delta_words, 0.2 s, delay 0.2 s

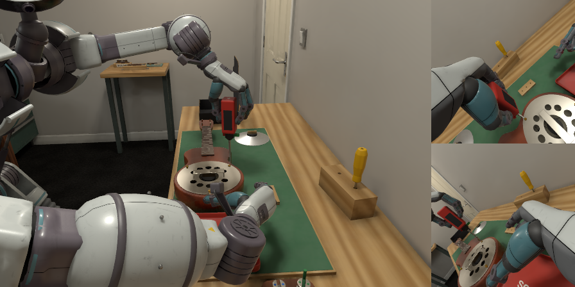R 38 435 636, -39 34 85, 91 1 42, 80, tips 22 -10 153, 22 126 154, 9 54 93. L 37 337 896, 0 100 -1, -98 0 22, 36, tips 21 -26 153, 29 -82 155, 6 -83 154. Base. Camera 585, -1 43 90, 100 2 0

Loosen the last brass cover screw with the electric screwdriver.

R right 0 close 1t500500500i500500500m500500500 L left 3 down 11 close 15t502474494i500517495m500508497 B500500500
